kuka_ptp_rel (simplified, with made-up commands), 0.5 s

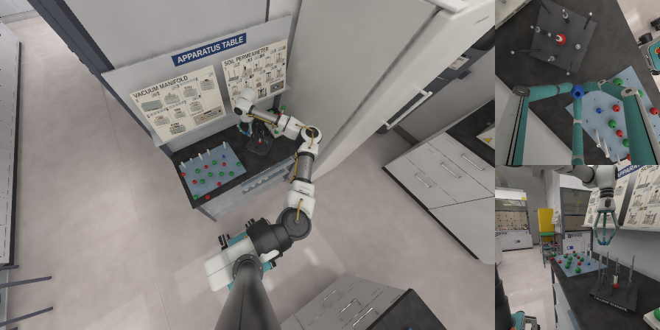R joints 88 49 -86 87 88 -93 -81, 644 -336 211, 0 0 -100, -48 88 0, 18, tips 0 -15 199, 13 8 199, -13 8 199. Torso joints 455. Base. Camera 36 -36 1109, 39 -19 -90, -45 -89 0

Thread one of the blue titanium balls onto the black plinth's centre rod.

PTP_REL {A1 -0.96, A2 4.39, A3 -0.06, A4 -5.41, A5 -0.99, A6 1.24, A7 -12.98}
GRIP(3.2)
SET_torso({t1 1.6})
